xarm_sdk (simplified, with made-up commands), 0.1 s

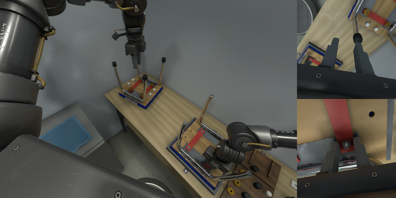R 361 -228 66, 0 0 -100, -46 -89 0, 26. L 601 250 410, 0 -1 -100, 100 -2 0, 29. Base. Camera 123 25 753, 61 21 -76, 32 -95 0
right.set_servo_cartesian([360.6, -227.6, 66.1, 179.9, -0.2, -27.7])
right.set_gripper_position(203)
left.set_servo_cartesian([601.0, 249.5, 409.9, 179.9, 0.4, 89.1])
left.set_gripper_position(226)
base.move(0.0, 0.0, 0.0)

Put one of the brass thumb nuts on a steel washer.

right.set_servo_cartesian([360.4, -229.8, 72.9, 179.9, -0.2, -27.7])
